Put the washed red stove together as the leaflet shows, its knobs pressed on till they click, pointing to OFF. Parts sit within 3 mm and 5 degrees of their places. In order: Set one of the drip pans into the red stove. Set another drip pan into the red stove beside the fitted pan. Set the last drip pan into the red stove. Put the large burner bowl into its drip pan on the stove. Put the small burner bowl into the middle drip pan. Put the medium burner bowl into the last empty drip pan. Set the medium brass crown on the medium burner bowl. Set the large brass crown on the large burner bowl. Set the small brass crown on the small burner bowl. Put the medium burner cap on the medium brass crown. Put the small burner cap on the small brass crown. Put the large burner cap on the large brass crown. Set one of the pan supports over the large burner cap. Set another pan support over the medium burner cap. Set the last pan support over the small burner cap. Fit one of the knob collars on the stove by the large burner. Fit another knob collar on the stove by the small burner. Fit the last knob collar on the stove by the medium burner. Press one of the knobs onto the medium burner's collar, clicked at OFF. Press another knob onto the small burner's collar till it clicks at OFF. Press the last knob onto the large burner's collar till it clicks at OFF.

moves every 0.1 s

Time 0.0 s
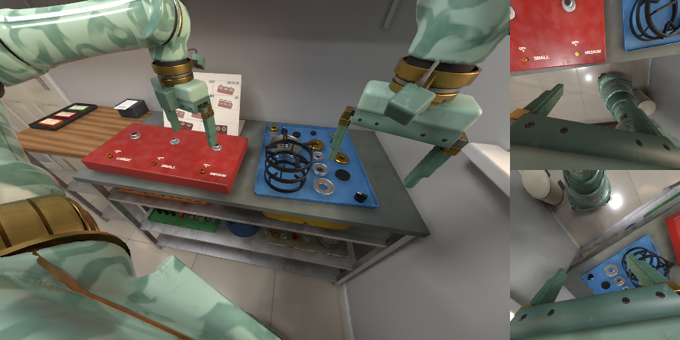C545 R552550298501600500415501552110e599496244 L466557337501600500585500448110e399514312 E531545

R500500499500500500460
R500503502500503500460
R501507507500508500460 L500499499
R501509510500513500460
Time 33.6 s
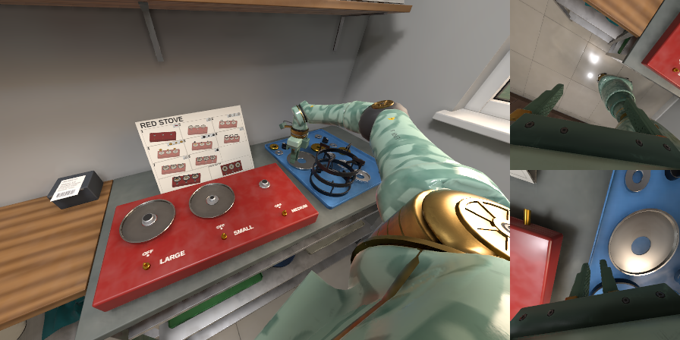C539 R549615402500600499558501581019e576538337 L387560225500600501576500565110e390516153 E459540

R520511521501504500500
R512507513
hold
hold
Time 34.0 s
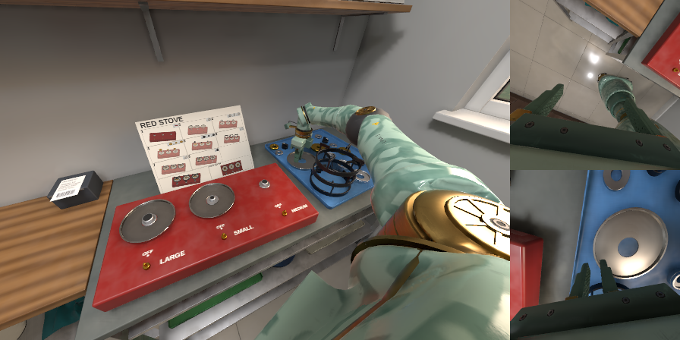C539 R553617407499600499560501580019e570542339 L387560225500600501576500565110e390516153 E459540

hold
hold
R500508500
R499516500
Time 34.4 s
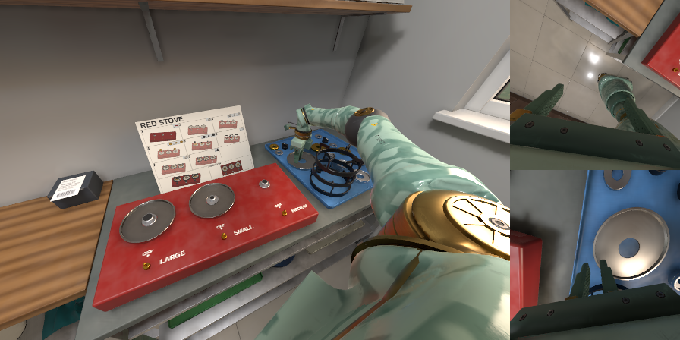C539 R553619407500600500560500580019e570543339 L387560225500600501576500565110e390516153 E459540

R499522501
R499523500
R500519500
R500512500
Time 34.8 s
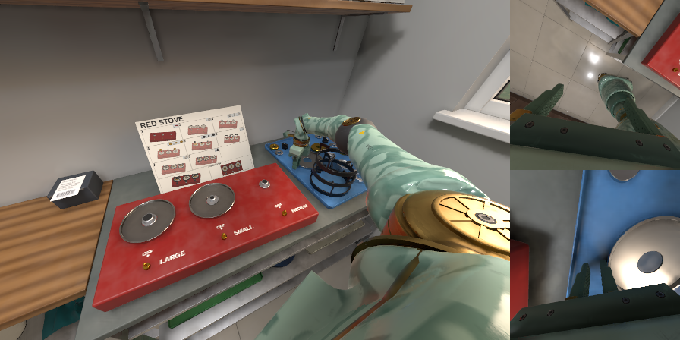C540 R553628407500600500560501580019e566549340 L387560225500600501576500565110e390516153 E459540

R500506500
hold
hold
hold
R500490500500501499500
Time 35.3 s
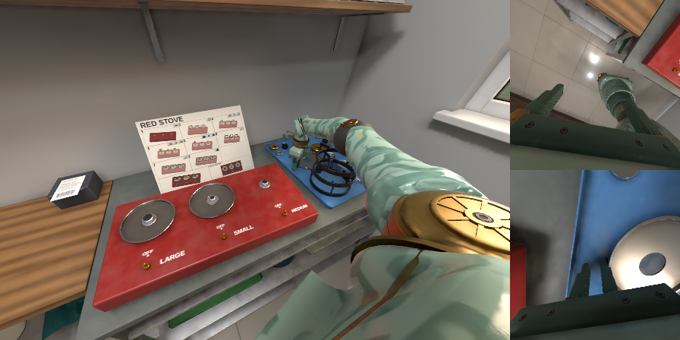C539 R553629407499600500560500580019e565550340 L387560225500600501576500565110e390516153 E459540

R501482500500502499500
R507481504501507500500
R514487509500513500500
R513501510500512500500
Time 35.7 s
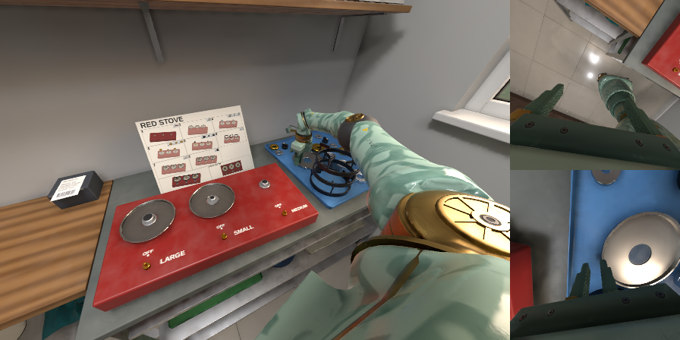C539 R555623409500600501566499575019e565547340 L387560225500600501576500565110e390516153 E459540

R507514506500508500500
R503517502
R501513500
R501507499
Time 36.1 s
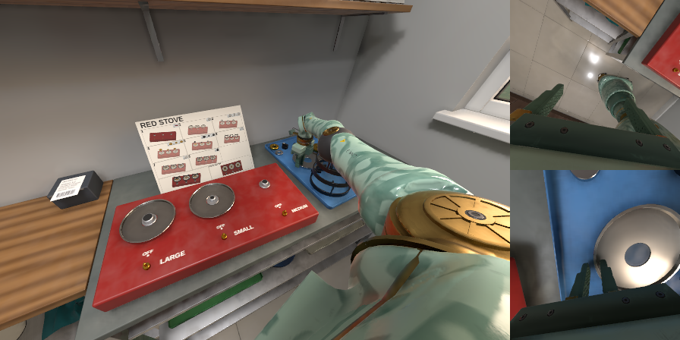C540 R558628411500600500573500568019e556556340 L387560225500600501576500565110e390516153 E459540

hold
R500500500500500500500
hold
R500500500500500500481
Re503498501
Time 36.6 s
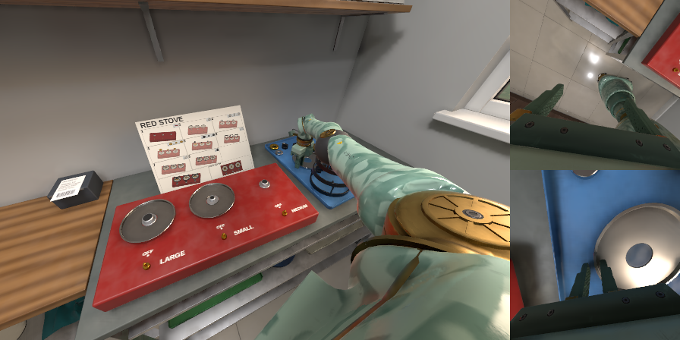C539 R558629410500600500573500568019e555557340 L387560225500600501576500565110e390516153 E459540

hold
hold
R501498500
R501491501e508491501
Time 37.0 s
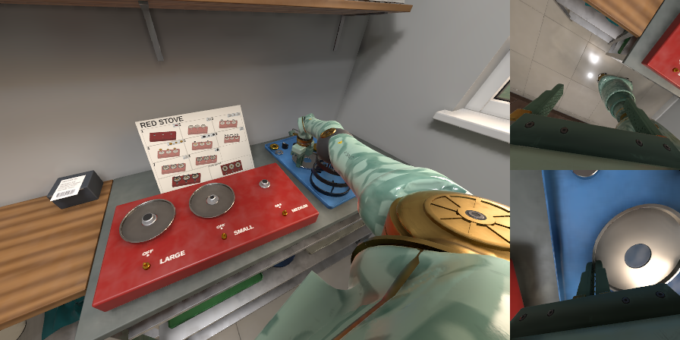C539 R558629410500600500573500568004e556556340 L387560225500600501576500565110e390516153 E459540

R499481501e519478502
R492470497
R483464492
R468467486
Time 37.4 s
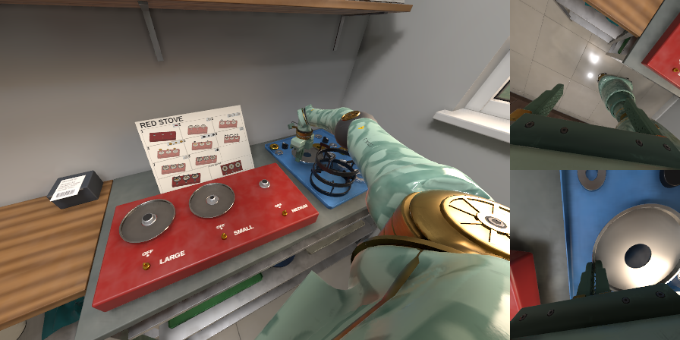C539 R554618410500600501573499568004e566543340 L387560225500600501576500565110e390516153 E459540

R456475481
R451481476
R450484473
R452487470
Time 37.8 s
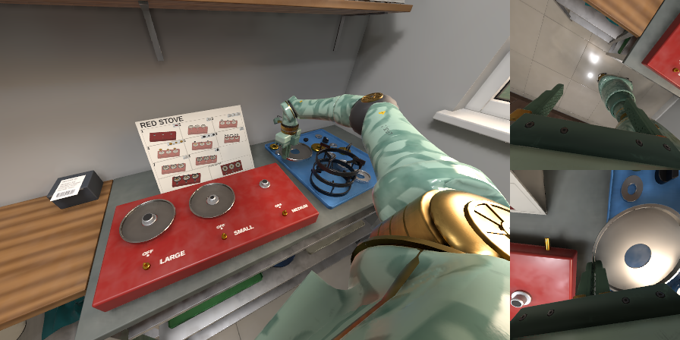C540 R535609400501600501573499568004e570534339 L387560225500600501576500565110e390516153 E459540

R453490467
R455491464
R457492462
R460492459
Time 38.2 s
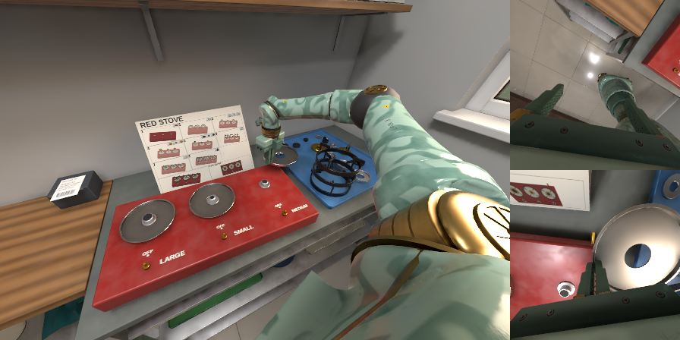C539 R516605386501600501573499568004e569531339 L387560225500600501576500565110e390516153 E459540

R462492457
R465492455499500500500
R467493453
R471493452e490491501
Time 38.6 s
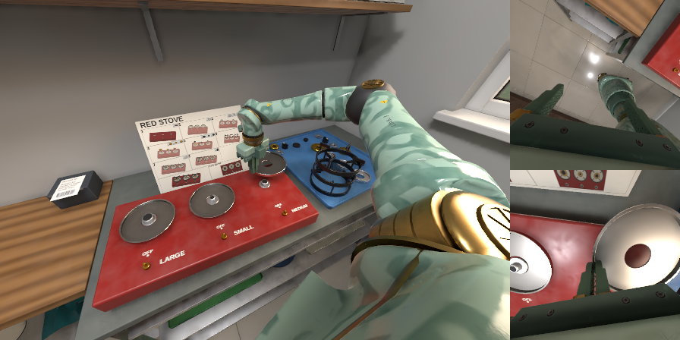C539 R500602367501600501573499568004e565529340 L387560225500600501576500565110e390516153 E459540

R475493455
R482494465
R489496476
R495498488
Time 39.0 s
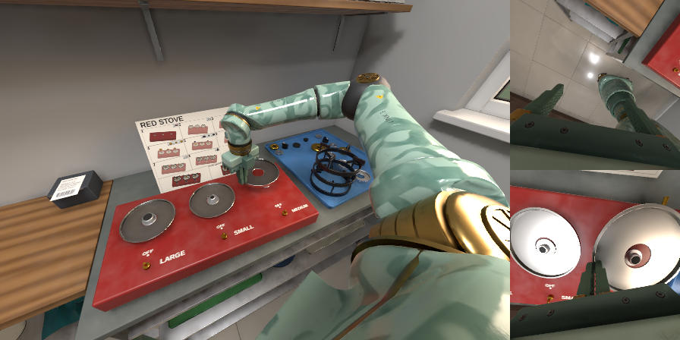C539 R493600352501600501573499568004e562526340 L387560225500600501576500565110e390516153 E459540

hold
hold
R500500500
R502500500
R509502499
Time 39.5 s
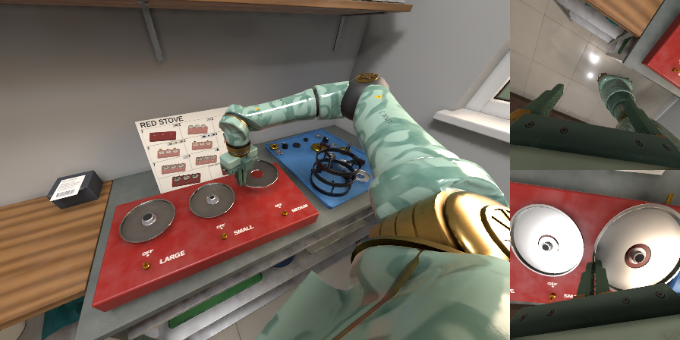C539 R492600351500600500573500568004e562526340 L387560225500600501576500565110e390516153 E459540

R517506498
R518515497
R515522498
R508521499
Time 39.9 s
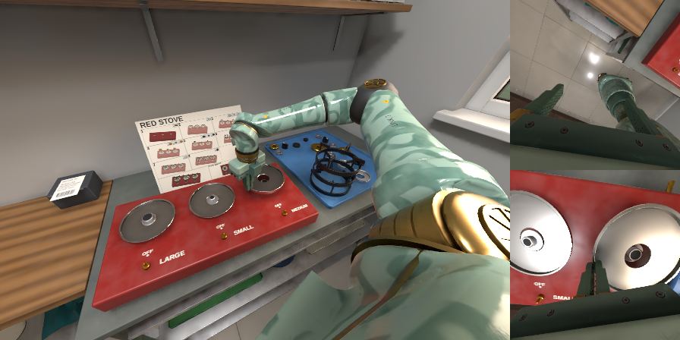C539 R499606350500600500573500569004e567529340 L387559225500600501576500565110e390516153 E459540

R503516499
R500512500
R500510500
R500505500
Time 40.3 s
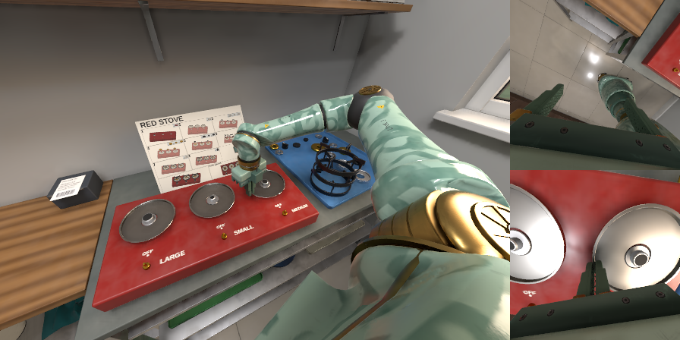C539 R499612350500600500573500568004e567532340 L387559225500600501576500565110e390516153 E459540

hold
hold
R501501499500500500540
R501501499500500500540
R501501500500500500540
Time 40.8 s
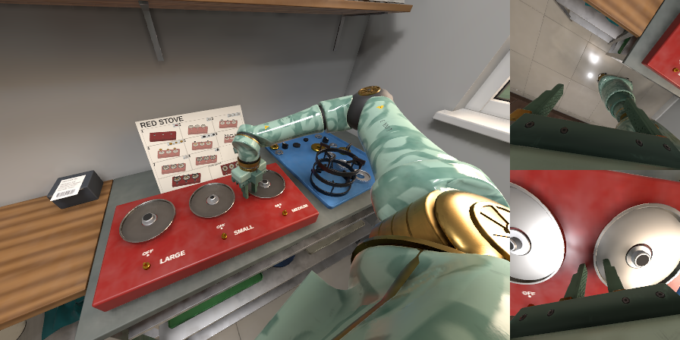C539 R499612350500600501573499569044e567532340 L387560225500600501576500565110e390516153 E459540

R501501501499500500516
hold
hold
R500496500
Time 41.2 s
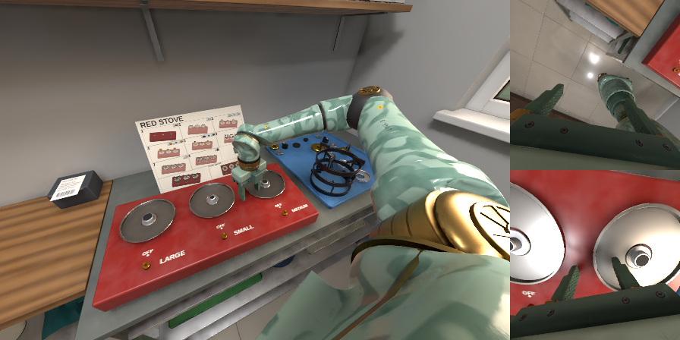C539 R499612350501600500573500569060e567532340 L387560225500600501576500565110e390516153 E459540

R501487500
R506478502
R517473506500501501500
R530473512500505500500
